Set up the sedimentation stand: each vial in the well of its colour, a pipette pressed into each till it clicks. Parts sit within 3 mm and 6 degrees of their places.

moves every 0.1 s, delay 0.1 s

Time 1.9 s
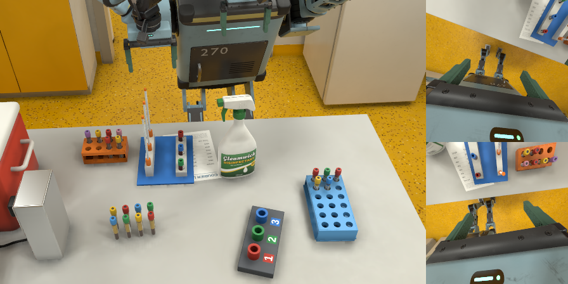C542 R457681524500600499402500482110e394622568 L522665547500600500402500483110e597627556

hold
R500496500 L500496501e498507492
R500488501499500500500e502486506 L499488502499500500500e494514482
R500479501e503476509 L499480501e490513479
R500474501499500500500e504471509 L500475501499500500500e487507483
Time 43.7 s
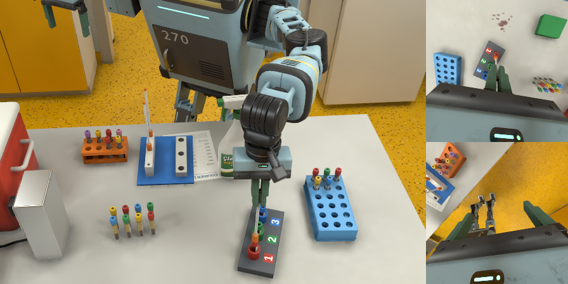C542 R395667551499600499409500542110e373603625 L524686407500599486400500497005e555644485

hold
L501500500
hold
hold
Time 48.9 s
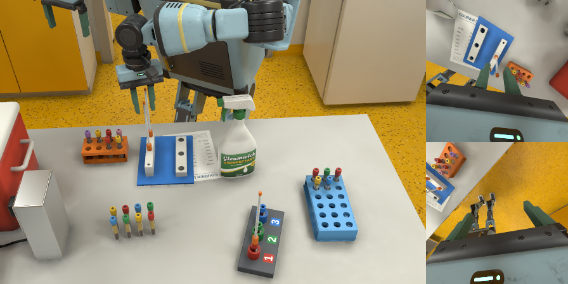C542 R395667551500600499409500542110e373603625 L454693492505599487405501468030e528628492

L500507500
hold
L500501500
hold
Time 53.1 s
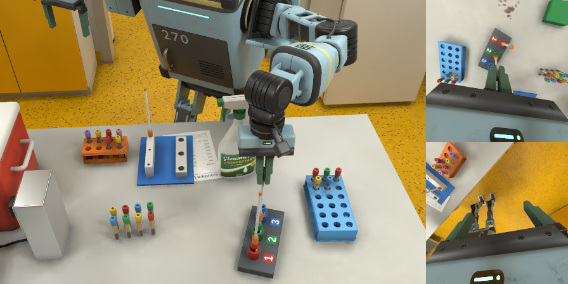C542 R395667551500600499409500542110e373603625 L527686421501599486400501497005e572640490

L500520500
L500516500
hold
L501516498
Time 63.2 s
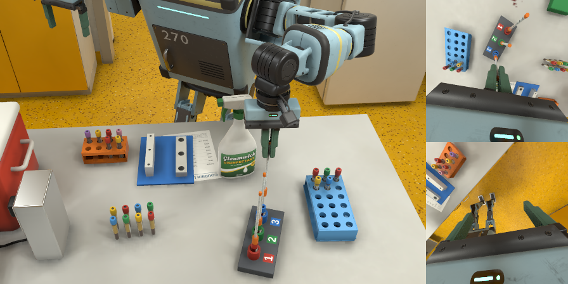C542 R395667551500600499409500542110e373603625 L531678434500599486400500496005e584639496

L500521501
L500523501500501500500
L500523500
L500520500501500500500
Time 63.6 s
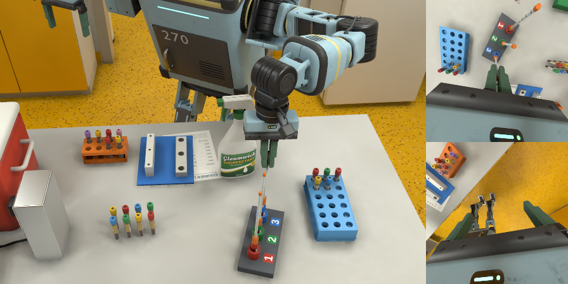C542 R395667551500600499409500542110e373603625 L531687435500599486400500497005e586642496

L501517501
L501517500
hold
L502516498
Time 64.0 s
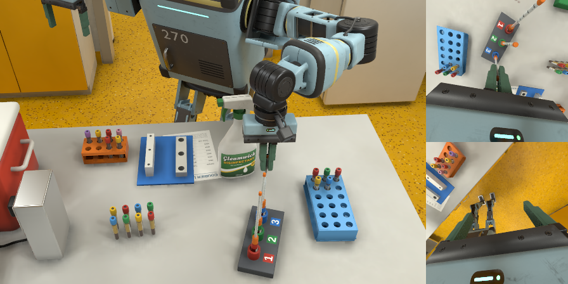C542 R395667552500600499409500542110e373603625 L530689435501599484400500497005e586643496

L502507499
L502498499
L501493499
L500490500
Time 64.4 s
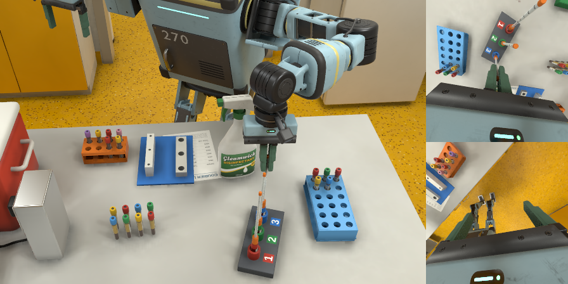C542 R395667551500600499409500542110e373603625 L531689435501599486400500497005e586643496

L500492501
hold
hold
L500500500
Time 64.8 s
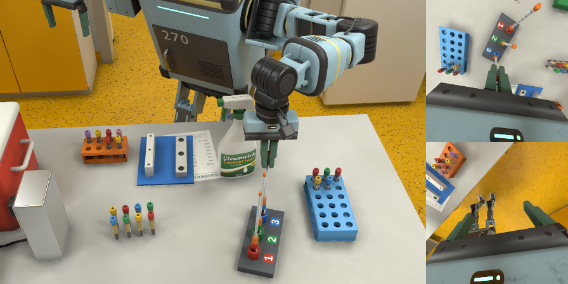C542 R395667551500600499409500542110e373603625 L531686435500599486400500497005e585642496

hold
hold
L500505501
L500509501500500500525e502500501
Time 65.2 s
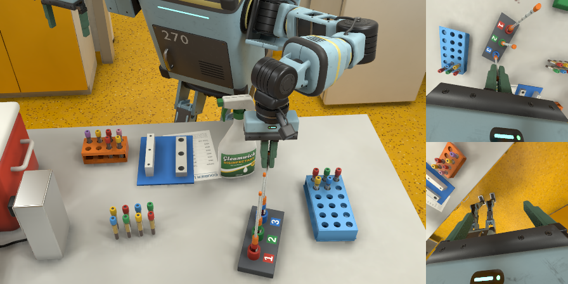C542 R395667551500600499409500542110e373603625 L531686434500599486400500497005e585642496

L500508500
L500503500
L500502500
hold
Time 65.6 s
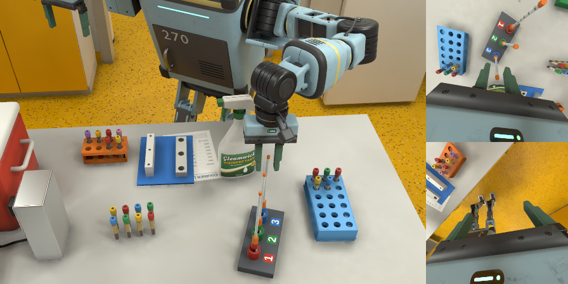C542 R395667551500600499409500542110e373603625 L531688435500599486400500497030e586642496

hold
hold
hold
hold
L500494500
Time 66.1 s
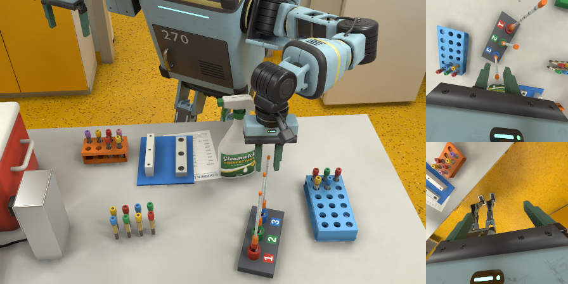C542 R395667551500600499409500542110e373603625 L531688435500599486400500497030e586642496

L500486500
L500477500
L500471501
L501469509
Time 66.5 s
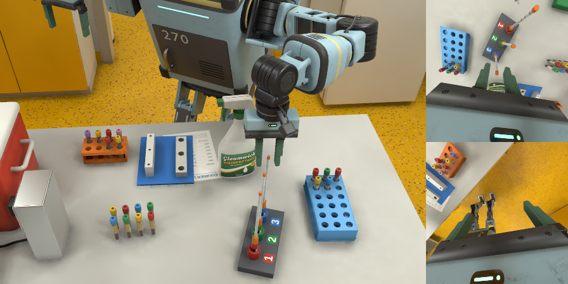C542 R395667551500600499409500542110e373603625 L531683435500599486400500497030e585640496

L502472520
L503478530
L504483536e517494513
L505490536
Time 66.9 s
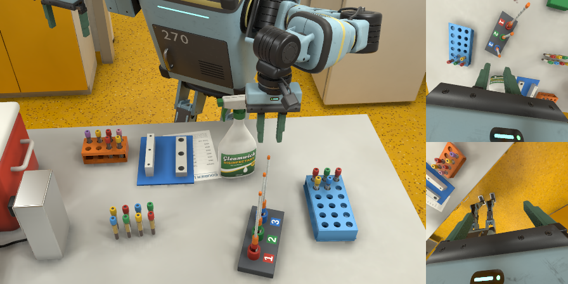C542 R395667551500600499409500542110e373603625 L531671442500599486400500497030e588637499

L504496532
L503503521
L501506512
L500505505
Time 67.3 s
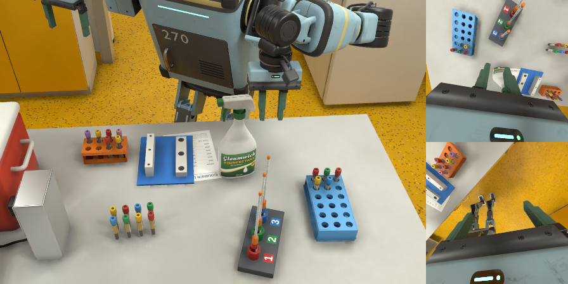C542 R395667551500600499409500542110e373603625 L533669456500599486400500497030e595637504

hold
hold
hold
hold
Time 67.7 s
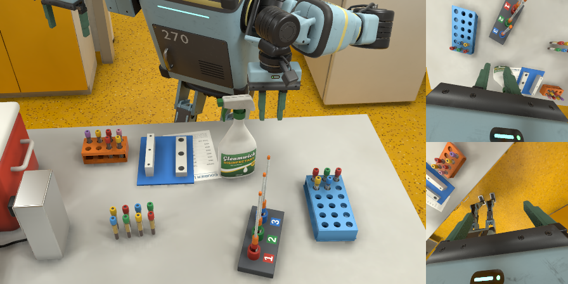C542 R395667551500600499409500542110e373603625 L533670457500599486400500497030e595638504

hold
hold
hold
hold
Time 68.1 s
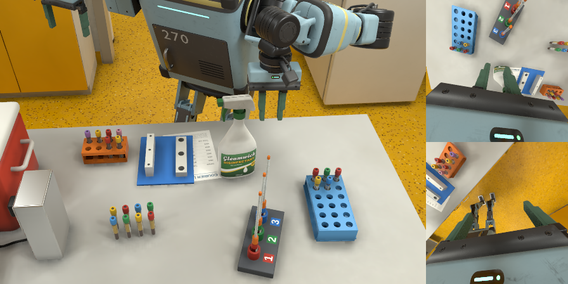C542 R395667551500600499409500542110e373603625 L533670457500599486400500497030e595638504

hold
hold
hold
hold
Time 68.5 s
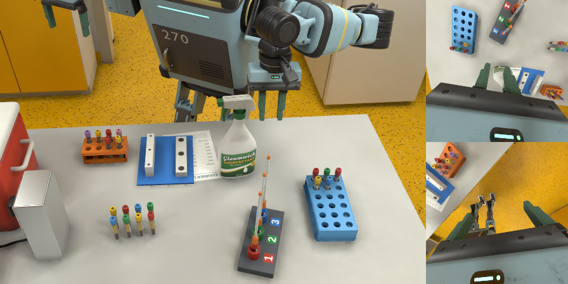C542 R395667551500600499409500542110e373603625 L533670457500599486400500497030e595638504

done
